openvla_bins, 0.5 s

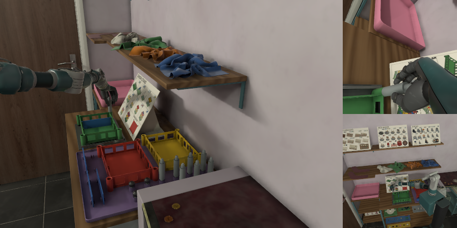R -374 -65 1601, 15 92 36, 14 -39 91, 13, tips 15 32 124, 23 61 125, 3 60 125, -13 54 121, -28 56 110. Base. Camera 679, 1 -92 -38

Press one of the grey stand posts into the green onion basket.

128 119 125 128 128 128 1 128 128 128 128 128 128 128 128 128 128 128 128 128 128 128 128 128 128
